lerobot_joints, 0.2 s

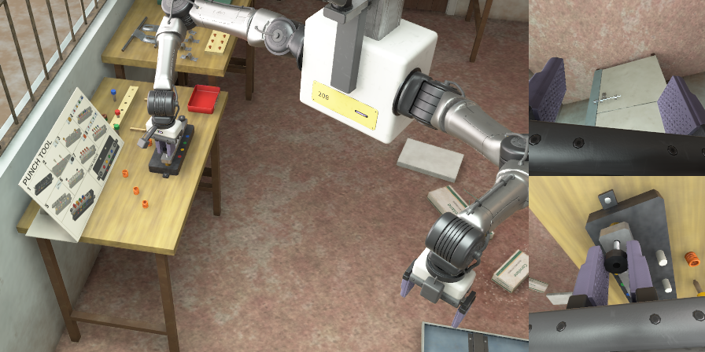R joints 33 87 -61 121 -108 67 17, 336 -454 92, 0 0 -100, 33 -94 0, 22. L joints 123 53 -119 63 108 -98 6, 577 511 436, 0 0 -100, 0 100 0, 94. Torso joints 366. Base. Camera 1327 685 1428, -57 -44 -70, -62 78 2
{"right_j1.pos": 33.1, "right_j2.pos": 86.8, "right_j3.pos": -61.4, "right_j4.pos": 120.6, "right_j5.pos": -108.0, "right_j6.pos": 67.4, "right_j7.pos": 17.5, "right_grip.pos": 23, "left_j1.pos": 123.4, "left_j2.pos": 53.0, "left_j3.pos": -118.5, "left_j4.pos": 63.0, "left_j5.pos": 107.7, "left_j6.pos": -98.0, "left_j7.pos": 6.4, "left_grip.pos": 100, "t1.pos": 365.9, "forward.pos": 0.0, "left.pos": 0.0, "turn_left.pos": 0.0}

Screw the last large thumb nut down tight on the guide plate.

{"right_j1.pos": 32.9, "right_j2.pos": 86.4, "right_j3.pos": -61.6, "right_j4.pos": 120.2, "right_j5.pos": -108.4, "right_j6.pos": 67.1, "right_j7.pos": 17.6, "right_grip.pos": 0, "left_j1.pos": 123.4, "left_j2.pos": 53.0, "left_j3.pos": -118.5, "left_j4.pos": 63.0, "left_j5.pos": 107.7, "left_j6.pos": -98.0, "left_j7.pos": 6.4, "left_grip.pos": 100, "t1.pos": 365.9, "forward.pos": -0.1, "left.pos": 0.0, "turn_left.pos": 0.0}
